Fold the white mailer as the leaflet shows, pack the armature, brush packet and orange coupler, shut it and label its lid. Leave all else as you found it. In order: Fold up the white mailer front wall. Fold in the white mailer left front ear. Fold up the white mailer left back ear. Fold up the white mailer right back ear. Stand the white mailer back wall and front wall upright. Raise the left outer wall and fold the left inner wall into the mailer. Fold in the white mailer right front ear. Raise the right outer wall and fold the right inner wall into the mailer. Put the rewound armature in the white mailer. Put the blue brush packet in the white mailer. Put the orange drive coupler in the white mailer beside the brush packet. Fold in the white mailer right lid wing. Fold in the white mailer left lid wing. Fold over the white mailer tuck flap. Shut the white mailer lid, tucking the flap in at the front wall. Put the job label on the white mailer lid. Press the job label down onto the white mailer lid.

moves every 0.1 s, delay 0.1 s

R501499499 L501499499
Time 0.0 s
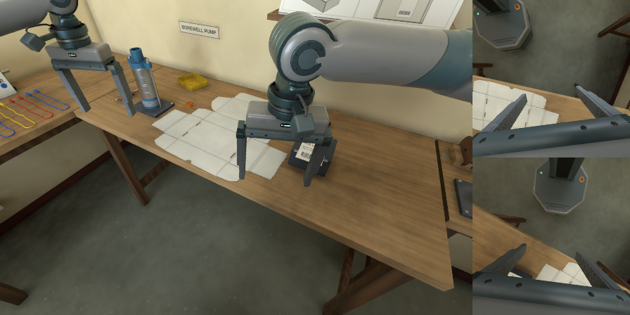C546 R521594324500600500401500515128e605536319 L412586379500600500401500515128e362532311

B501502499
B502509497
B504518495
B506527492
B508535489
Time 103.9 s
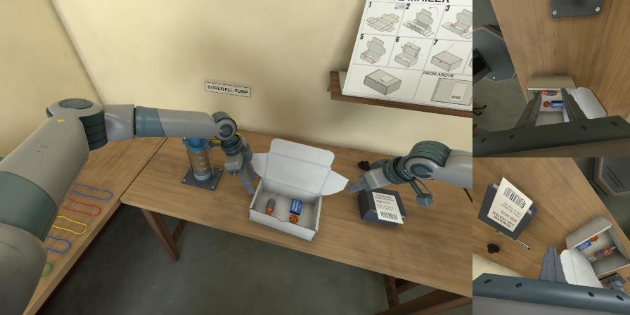C545 R598651357485592537405497469000e657563267 L516658367538592488524503597051e414572345

L504519500
L504513499501505499500
L502511498
L501511498
L500514498
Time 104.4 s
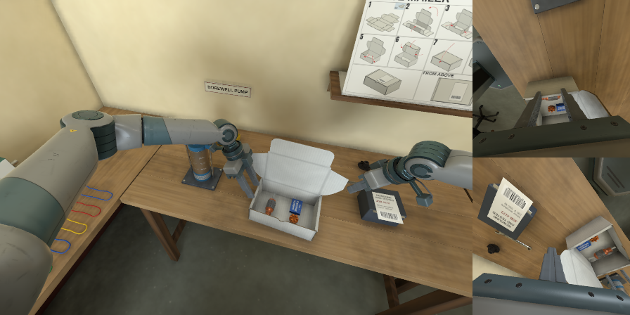C545 R598651357484592537405497469000e657563267 L517666367539591484538500593051e417579344

L500513499
L499512499
hold
hold
hold
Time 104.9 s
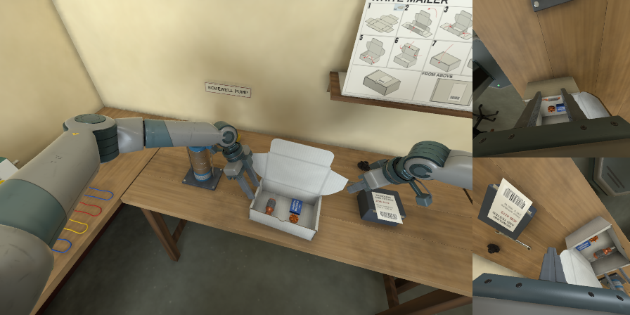C545 R598651358485592537405497469000e657564268 L518667368540590484538500593051e418581345

hold
hold
hold
R500499501
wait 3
R494500505
R489501509
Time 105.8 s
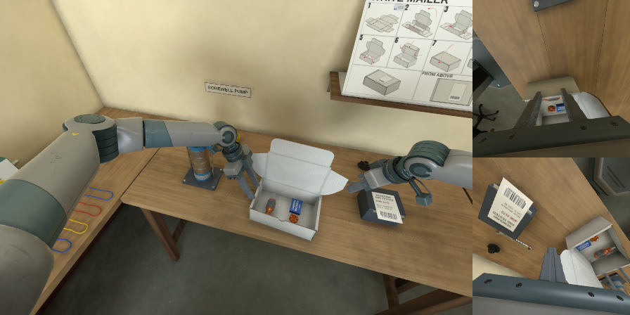C545 R599651358485592537405497469000e657564268 L518667368541590483538500593051e417581345

R484501511
R482501508499501500500
R481500496
R480500484
R477501479499502502500
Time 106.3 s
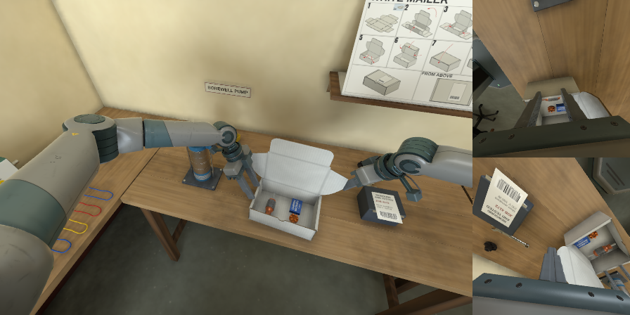C545 R594651361485592537405497469000e655564273 L518667368540590483538500593051e417581345

R474501481497504504500
R475501487495508508500
R479500492493512511500
R483501494491515513500
R485501495490516513500
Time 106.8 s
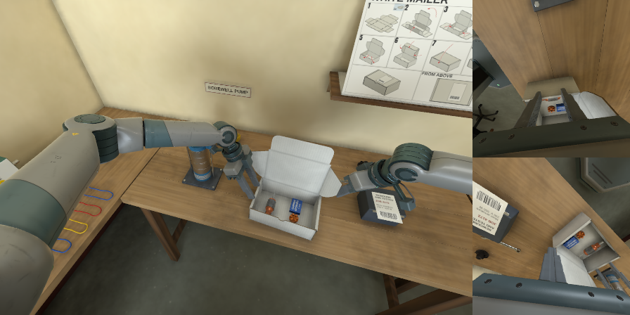C545 R586651354482592534403489477000e655566272 L518667369541590484538500593051e417581345

R484501496489516513500
R484501496489516512500
R484500498489516512500
R484499498489516512500
R485499499489516511500e495500509
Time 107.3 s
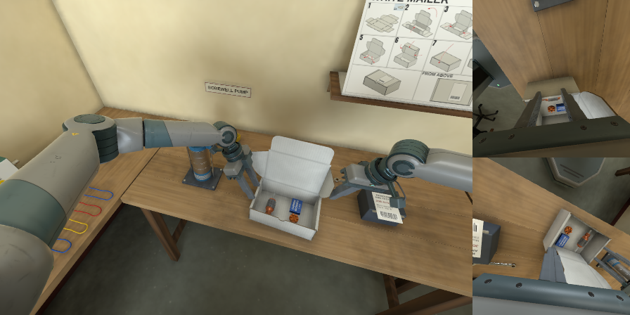C545 R580651352472593526404471503000e654568274 L518667368541590484538500593051e417581344

R485499500488515511500e495501509
R485499502488515510500
R483499505489514509500
R475499513492510506500
R469500522
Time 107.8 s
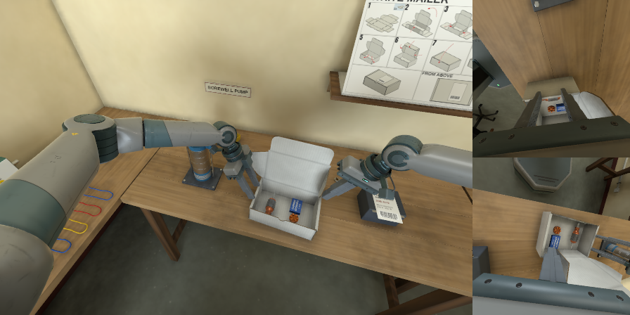C545 R574651352463591517413460529000e651568278 L518667368541590484538500593051e417581345

R470500535
R478500541
R488499533
R495500519
hold
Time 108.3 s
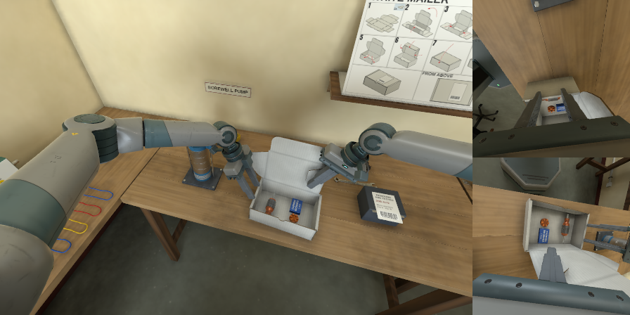C545 R565651365461591515416458535000e643571290 L518667368541590484538500593051e417581344

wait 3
R499501501
hold
hold
R500501498
R504501483e509495490
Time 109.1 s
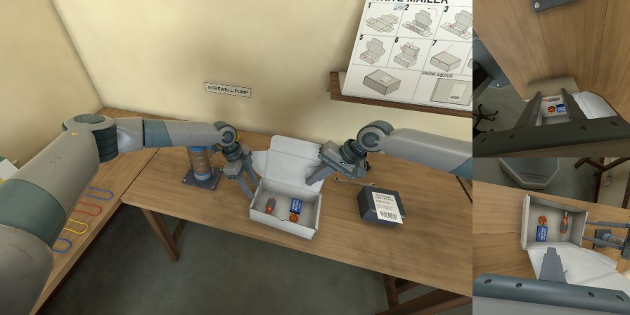C545 R564651366460591516416457535000e642571291 L518667369540590484537500593051e417581345

R509501466e518494478
R522501459e525494467
R531500463502498499500e525495464
R531500476505494496500
R523500487508490494500 L499509499
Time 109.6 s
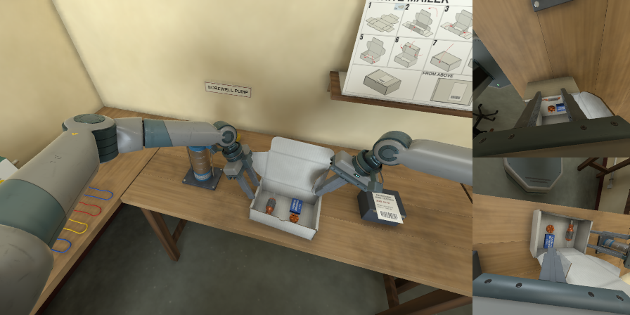C545 R571651354461591517416458533000e649569282 L518666368541590484537500593051e417581345

R515500495510487491500 L498496499e504493503
R512500498510486490500 L498482499e501485504
R512500500510485490500 L499479499
R512498499510486490500
R509498498507490493500 L499492497
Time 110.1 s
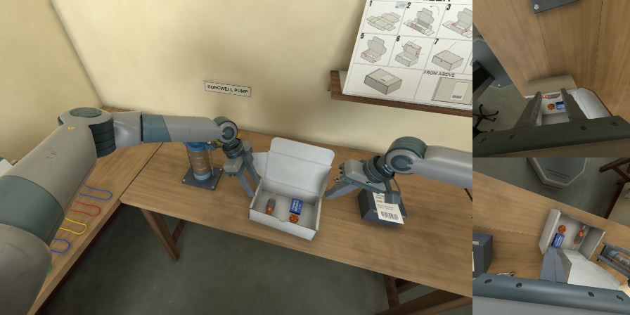C546 R578651351469592523407466511000e653567274 L518662367539591484538500593051e417577344

R504499498504494496500
hold
hold
hold
hold
